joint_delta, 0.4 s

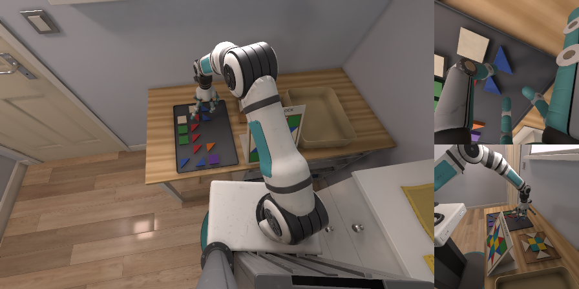R joints -25 51 79 -1 49 135, 635 270 62, 1 -1 -100, -33 -94 1, 59, tips 0 -37 147, 113 -36 129, 22 30 146, -22 30 146, -112 -36 130. Torso joints 672. Base. Camera 7 191 818, 46 2 -89, 4 -100 0

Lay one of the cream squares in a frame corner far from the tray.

R400523472509506363501t500501500i500500500m500499500r500501500l499500498
